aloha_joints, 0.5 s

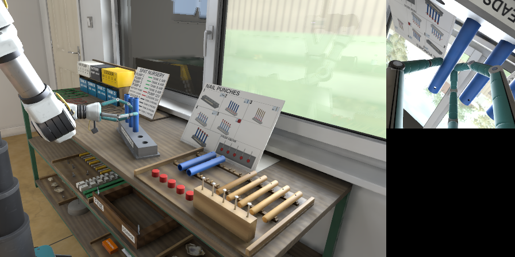R joints 24 -4 -85 64 -61 -93 19, 554 105 141, 95 -31 -6, 31 95 0, 17, tips 0 -22 198, 4 10 195, -4 10 195. Torso joints 473. Base. Camera 27 -999 509, 58 74 -34, 80 -60 4
[0.420, -0.075, -1.486, 1.112, -1.061, -1.627, 0.325, 0.09, 0.000, -0.022, 0.198, 0.004, 0.010, 0.195, -0.004, 0.010, 0.195, 0.473, 0.000, 0.000, 0.000]

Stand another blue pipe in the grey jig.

[0.410, -0.088, -1.497, 1.048, -1.074, -1.616, 0.378, 0.11, 0.000, 0.008, 0.188, -0.018, -0.010, 0.182, 0.017, -0.011, 0.182, 0.473, 0.000, 0.000, 0.000]
